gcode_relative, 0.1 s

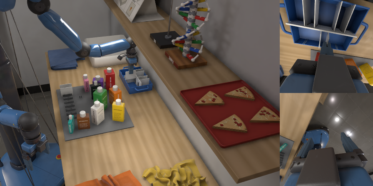R 439 -299 152, 0 0 -100, 0 -100 0, 94. L 427 607 112, 0 -1 -100, 72 -69 0, 2. Base. Camera 1168 -848 1133, -33 73 -59, 90 44 4

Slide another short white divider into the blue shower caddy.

T2 G91 G1 X-0.1 Y-0.1 Z-7.1 A0.0 B0.0 C0.0 S0.0
